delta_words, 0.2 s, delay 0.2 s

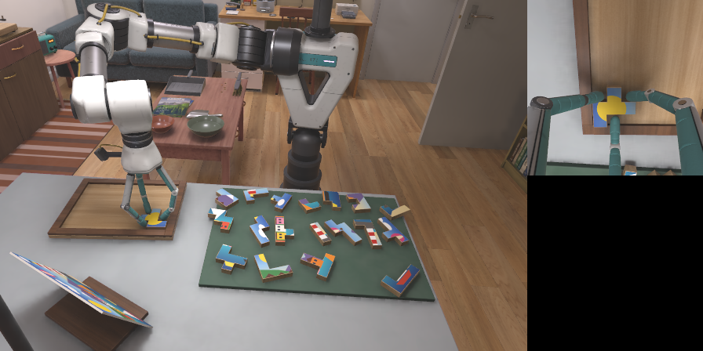R -241 585 648, 0 100 0, 48 0 88, 38, tips 0 -25 200, 22 13 200, -22 13 200. Base. Camera 615, 2 58 82, 100 -4 0

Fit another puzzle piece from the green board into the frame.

R right 31 up 32 near 6 ccw 3 open 2t500499500i501501500m499501500 B500500500
